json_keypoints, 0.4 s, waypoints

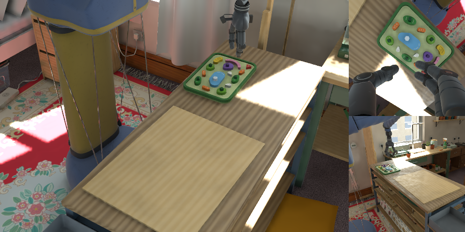R 634 188 180, 0 0 -100, -69 73 0, 40, tips 0 -32 176, 15 30 178, -15 31 178. Base. Camera 1455 -1329 1185, -47 62 -63, 79 61 1
{"arm": {"points": [633.7, 187.8, 300.5, 654.2, 166.2, 180.4, 613.0, 209.6, 180.5], "thumb": [0.0, -31.7, 176.0], "index": [15.2, 30.2, 178.0], "middle": [-15.2, 31.0, 177.6]}, "base": [0.0, 0.0, 0.000]}

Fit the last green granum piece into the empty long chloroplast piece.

{"done": true}
